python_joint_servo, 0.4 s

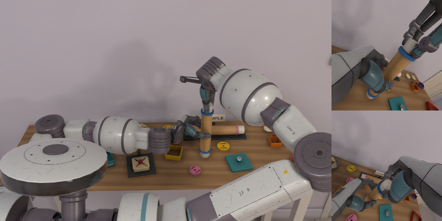R joints 30 117 24 117 93 -67 53, 655 -405 270, 1 1 -100, 98 -21 1, 29, tips 20 33 153, 35 82 154, 9 83 155. L joints 122 5 -88 110 21 -68 150, 656 -400 142, 16 -88 -45, -98 -17 -1, 36, tips 22 -29 153, 33 -85 154, 10 -86 154. Torso joints 275. Camera -388 -297 1015, 81 5 -59, 3 -100 -3
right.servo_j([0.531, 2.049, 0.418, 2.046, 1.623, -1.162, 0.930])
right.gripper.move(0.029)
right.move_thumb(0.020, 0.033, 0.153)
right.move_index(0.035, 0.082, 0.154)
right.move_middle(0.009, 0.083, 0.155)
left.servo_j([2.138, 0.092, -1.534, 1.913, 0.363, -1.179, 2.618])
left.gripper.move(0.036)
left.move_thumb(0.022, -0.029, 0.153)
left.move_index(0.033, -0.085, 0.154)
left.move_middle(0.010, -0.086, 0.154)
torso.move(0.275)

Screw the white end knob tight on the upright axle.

right.servo_j([0.524, 2.102, 0.405, 2.056, 1.593, -1.193, 1.092])
right.gripper.move(0.014)
right.move_thumb(0.027, 0.069, 0.140)
right.move_index(0.032, 0.063, 0.149)
right.move_middle(0.008, 0.063, 0.147)
left.servo_j([2.135, 0.091, -1.537, 1.912, 0.359, -1.184, 2.620])
left.gripper.move(0.021)
left.move_thumb(0.024, -0.066, 0.141)
left.move_index(0.031, -0.065, 0.148)
left.move_middle(0.009, -0.068, 0.148)
